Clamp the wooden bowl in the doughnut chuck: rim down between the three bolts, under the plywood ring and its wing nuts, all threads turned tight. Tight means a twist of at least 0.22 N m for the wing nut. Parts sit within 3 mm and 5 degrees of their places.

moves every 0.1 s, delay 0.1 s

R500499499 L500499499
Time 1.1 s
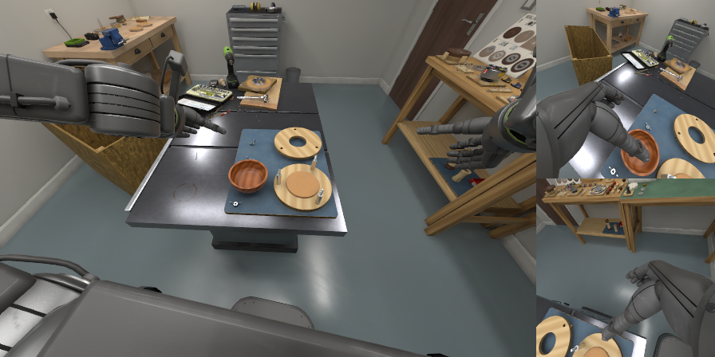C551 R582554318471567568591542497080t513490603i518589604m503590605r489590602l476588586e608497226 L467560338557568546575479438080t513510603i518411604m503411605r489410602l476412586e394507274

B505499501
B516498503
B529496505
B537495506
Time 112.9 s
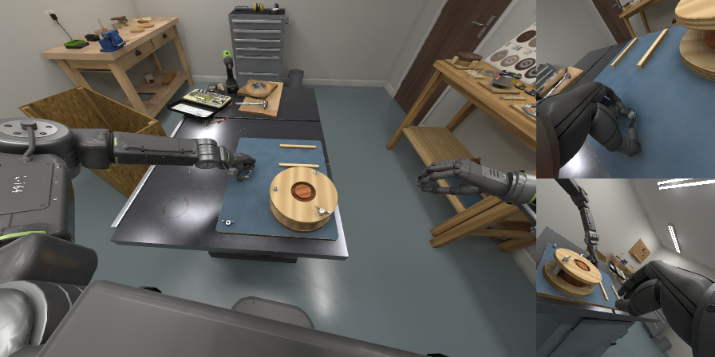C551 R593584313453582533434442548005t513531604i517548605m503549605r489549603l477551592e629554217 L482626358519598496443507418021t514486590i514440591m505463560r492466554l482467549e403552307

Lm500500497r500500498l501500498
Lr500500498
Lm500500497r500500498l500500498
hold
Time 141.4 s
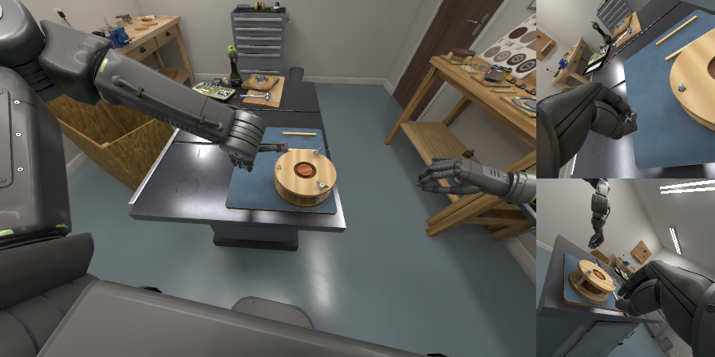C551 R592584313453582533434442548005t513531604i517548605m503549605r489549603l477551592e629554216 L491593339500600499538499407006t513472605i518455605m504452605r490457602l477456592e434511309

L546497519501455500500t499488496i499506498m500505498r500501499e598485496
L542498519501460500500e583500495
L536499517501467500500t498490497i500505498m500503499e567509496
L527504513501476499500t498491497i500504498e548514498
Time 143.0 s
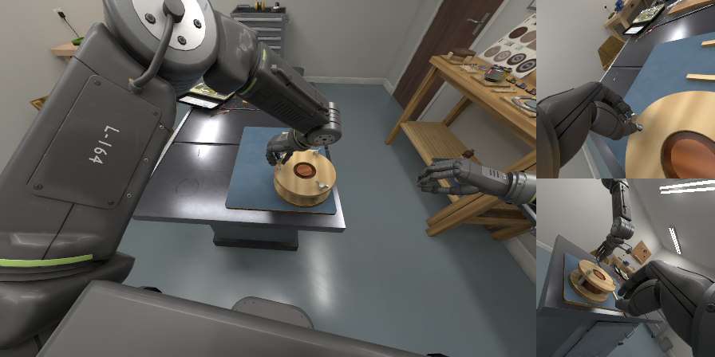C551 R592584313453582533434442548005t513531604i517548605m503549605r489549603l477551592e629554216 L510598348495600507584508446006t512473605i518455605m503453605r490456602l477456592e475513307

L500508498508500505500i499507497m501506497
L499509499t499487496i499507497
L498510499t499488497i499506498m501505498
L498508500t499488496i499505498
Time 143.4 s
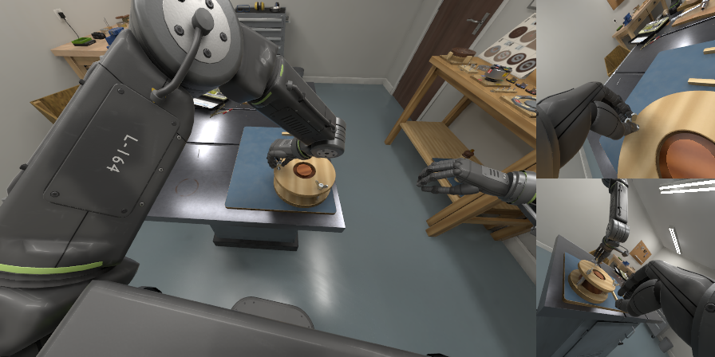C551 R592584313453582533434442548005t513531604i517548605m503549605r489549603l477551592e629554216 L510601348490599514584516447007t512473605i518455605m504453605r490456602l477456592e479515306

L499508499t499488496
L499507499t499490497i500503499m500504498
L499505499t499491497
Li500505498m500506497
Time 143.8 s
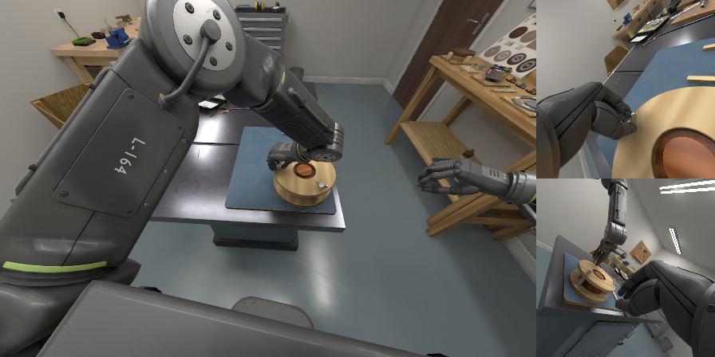C551 R592584313453582533434442548005t513531604i517548605m503549605r489549603l477551592e629554216 L510603348490599514584516447007t512473605i518454605m503452605r490455602l477456592e479516307

Lt499490497
Lt499488497i499507497m501507497
Lt500485496i499508497
Lt500484495
L498501498500507500500t499485495e494501503
L498502498500521500500t499487496i500506498m500506498e480500509
L497502498500536500500t499489497e464499514
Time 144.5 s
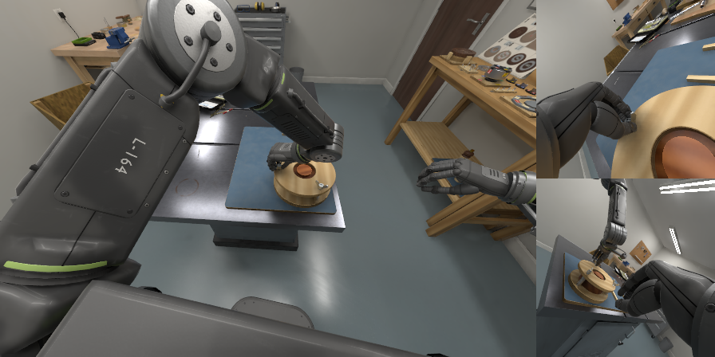C551 R592584313453582533434442548005t513531604i517548605m503549605r489549603l477551592e629554217 L510603348491599514581516444006t512472605i517454605m504452605r490455602l477456592e477516308

L497501498500548500500t498490497m500505497e453496514
L497501498500552500500t497491497i499505498e450496512
L497502498500551500500t497492497i499504498m500504498r500499500e445502512
L497501497500540500500t498496499i500502499m500502500e450510513
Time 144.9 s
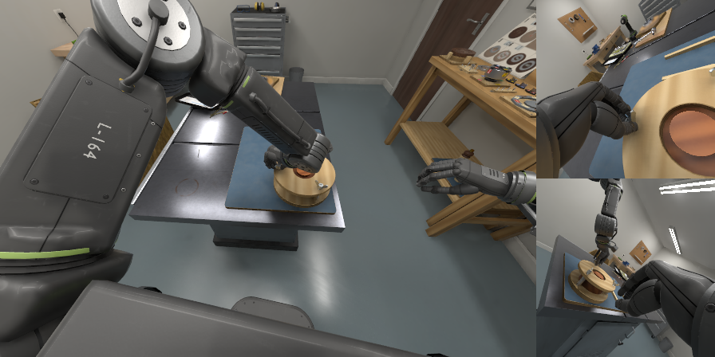C551 R592584314453582533434442548005t513531604i517548605m503549605r489549603l477551592e629554217 L510603349499599517544516411007t514473605i518454605m504453604r490457601l477456592e461514312

L498501498500525500500t499500500i501500500m500500501r500500501e463514511
Lt499501500i501500500m500499500r500499500l500499500
Lt498502500i500499500m500498500r500499500l500498500
Lt498502500i500499500m500497500r500497500l500497500
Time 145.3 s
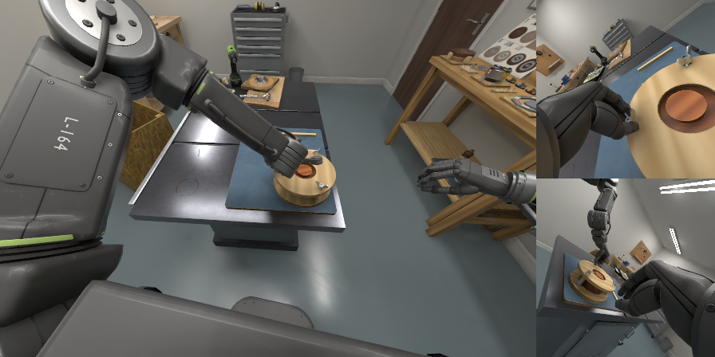C551 R592584313453582533434442548005t513531604i517548605m503549605r489549603l477551592e629554216 L510603348504599517517516403010t516474605i519452606m503452605r490456602l477456592e452517315

Lt499502500i499498500m500497500r500497500l500496500
L498500499t499505500i500492500m500494500r500489500l500491500
Lt499504500i499492500r500491500l500492500
Li500495500m500496500r500492500l500493500
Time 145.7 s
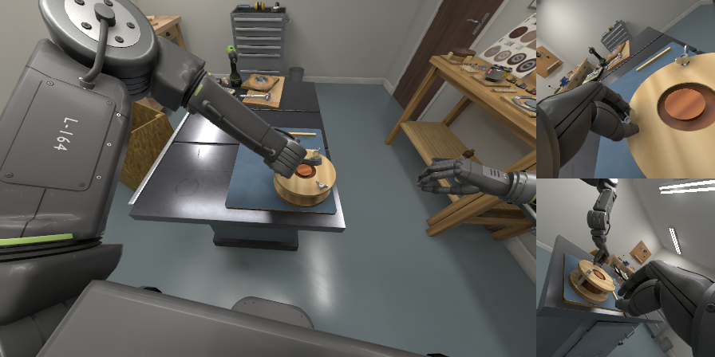C551 R592584313453582533434442548005t513531604i517548605m503549605r489549603l477551592e629554216 L510603348504599517517516403018t514477605i518447606m503447605r490449602l476449592e452518315

Lt498502500l500494500
hold
hold
Lt498502500
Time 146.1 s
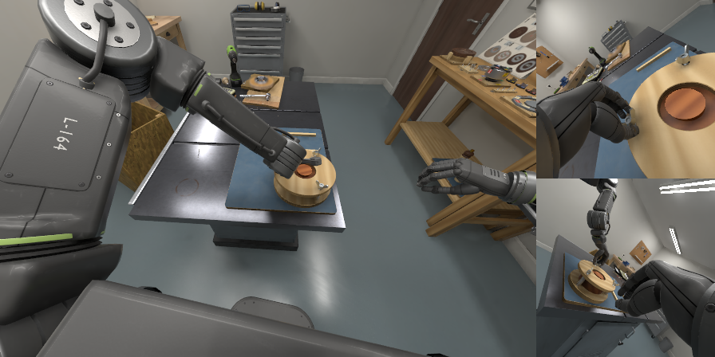C551 R592584313453582533434442548005t513531604i517548605m503549605r489549603l477551592e629554216 L510603348504599517517516403022t513478604i518444606m503444605r490443602l476441592e452518315

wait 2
R483502507499498498500
R465505516498497496500 Lt498504500i499498500m500497500r500497500l500498500
R445508526497495494500e502483544 Lt499505500e501500500
R433510531497494494500e500487556 L498498500
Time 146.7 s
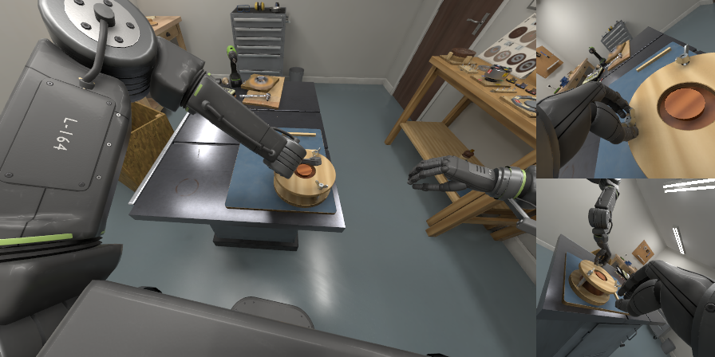C551 R584585318455584530431446547005t513531604i517548605m503549605r489549603l477551592e630550223 L510603348504599517517516403025t512480604i517442606m503442605r490441602l476440592e452518315

R426512534497493493500e496494565 L499487500t499504500
R423512535497492493500e491501571 L499475499500501500500
R422511535497492493500e484498574 L499472497501510500500t501499500
R422512534497493494500 L498477495502520500500t501497500
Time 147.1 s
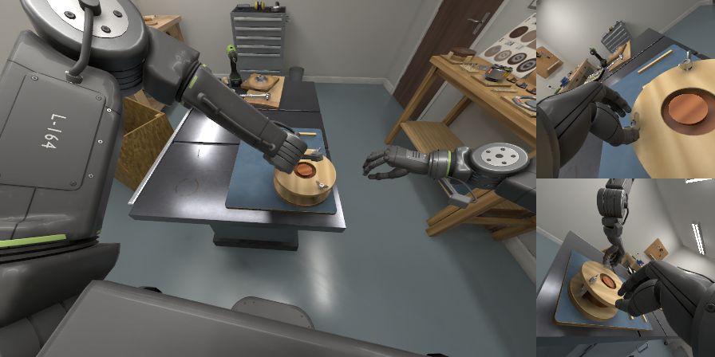C551 R563589328459588523423453544005t513531604i517548605m503549605r489549603l477551592e629548239 L510599348504599517516516403029t511483604i517442606m503441605r490440602l476440592e451515313

R428519532498494495500 L497486494503529501500e462500498
R438527528499496496500 L496492494504533501500e450516503
R456531519 L496496494504535501500e447524504
R474529510500499499500 L496498493504536500500e446527501
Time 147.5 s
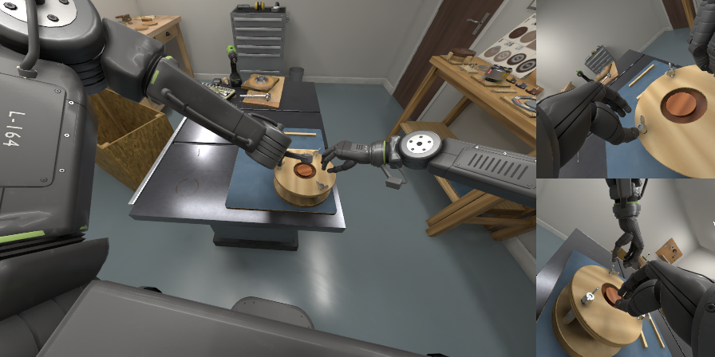C551 R540598339463591517418459540005t513531604i517548605m503549605r489549603l477551592e619548266 L510594346509598518480520404027t512481604i517442606m503441605r490440602l476440592e436516312

R489524503e493517512 L497497493504537500500e450524497
R497518500e497517505 L497497493505536500500e457518493
R500512499e499513501 L497497494504534500500e463517492
Rt500498501e499508501 L497498495504531500500e471513492
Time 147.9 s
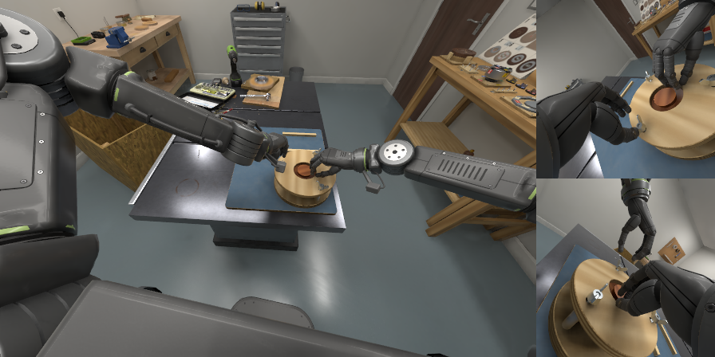C551 R537604340463591518418459539001t513535603i517548605m503549605r489549603l477551592e617553269 L509593344516597518443524421026t512481604i517442606m503441605r490440602l476440592e421522311

Rt500495502 L497498497503526500500e480507493
Rt500493502 L497499498502520500500e487504495
R498504500t500491503 L498499499501512500500
Rt499489503
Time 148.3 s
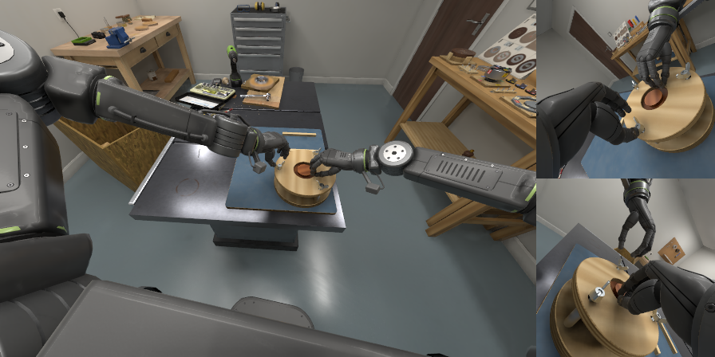C551 R538604340463591518418459539000t513537602i517548605m503549605r489549603l477551592e617553269 L509593343520597516425526439026t512481604i517442606m503441605r490440602l476440592e415524309

Rt499487504 L500499499500502500500
Rt499486504
Rt499484504
Rt499483504
Rt499482504
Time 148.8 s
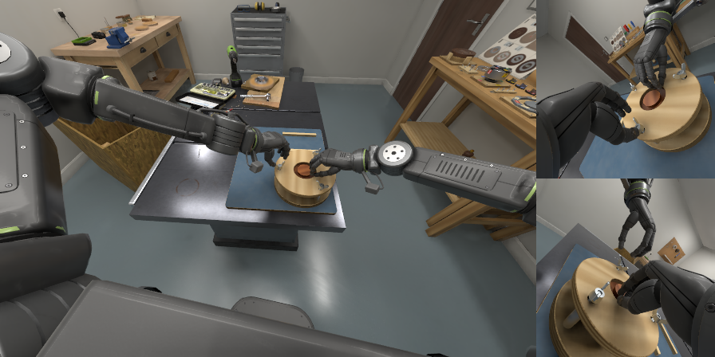C551 R537604340463591518418459539000t513536603i517548605m503549605r489549603l477551592e617553269 L509593343520597516424526441026t512481604i517442606m503441605r490440602l476440592e415524309

Rt499481504 L500500500
Rt499480504 L501500500
Rt499479504
Rt499478504
Rt499477503
Rt499476503
Rt499475503
Rt499475504
Rt499474504 L501500499t504498500i501496500
Lt524487498i502479499m500489503r499496501l500499500
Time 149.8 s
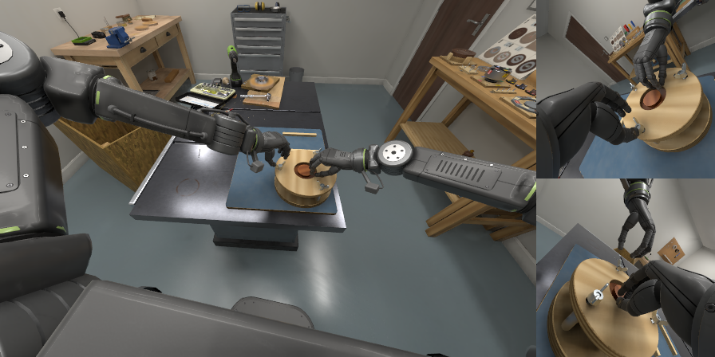C551 R537604340463591518418459539002t513534603i517548605m503549605r489549603l477551592e617553269 L509593344520597516424526441027t512480604i517441606m503441605r490440602l476440592e416524309

Rt499473503 Lt540470488i503460492m500465502r499484503l498492500
Lt538456474i504452483m500450493r497461496l495481497
Rt499472503 Lt517450464i503462479m500446478r497450484l492468487
Lt495459468r497459479l493469482
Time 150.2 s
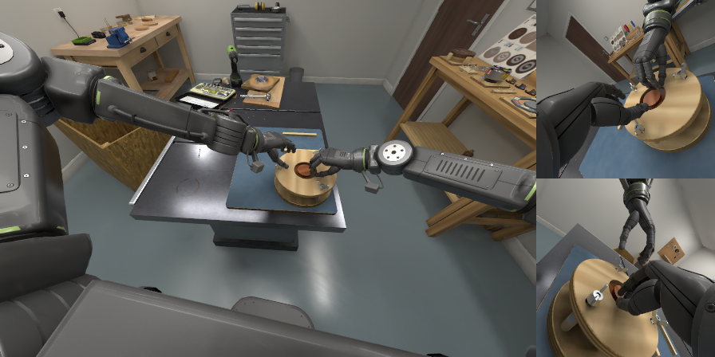C551 R537604340463591518418459539002t513533603i517548605m503549605r489549603l477551592e618553269 L509593343520597516424526441036t557445588i521395595m503398604r487411602l473425590e416524309

Lt489476481i501491492l496481487
Rt499472502 Lt493492494i499500500m500497497
Rt499472502 Lt499505504i494519515m500518512r500505505l500500501
Lt496517511i491546524m500558516r502539518l502518511
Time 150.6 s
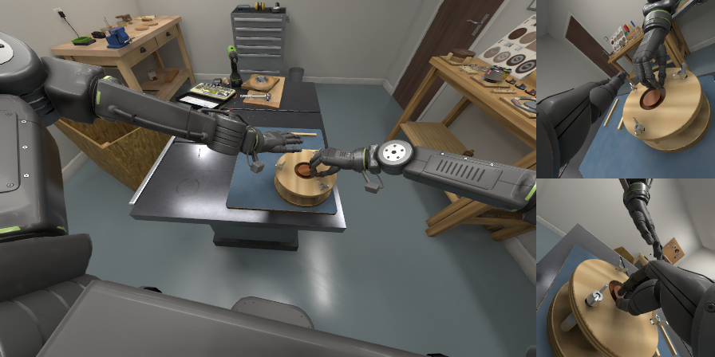C551 R537604340463591518418459539003t513532603i517548605m503549605r489549603l477551592e618553269 L509593343520597516424526441023t550414563i521383586m503374588r485381584l467400575e416524309

Lt487529510i494567517m501582489r505575502l508551507
Lt476536502i498555506m502565465r506573468l513562483
Lt475532497i501531498m501530464r504542455l510543465
Lt483520495l508515469
